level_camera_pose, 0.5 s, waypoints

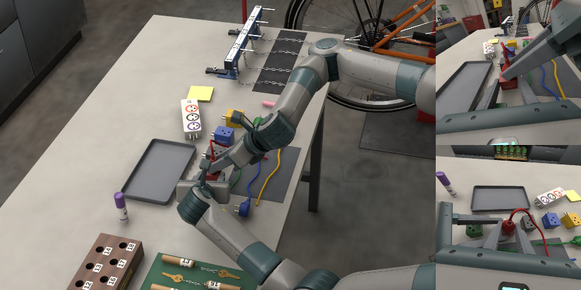R -73 1123 1260, -61 70 37, 51 0 86, 35. L -86 1154 1244, 9 47 88, 99 0 -11, 49. Camera 1189, -4 64 77, 100 6 0
R482781565439570537551500586035 L479788561509547588599500489049

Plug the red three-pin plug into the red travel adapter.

R482782565440571536551499586025 L478789561509547588599500489039
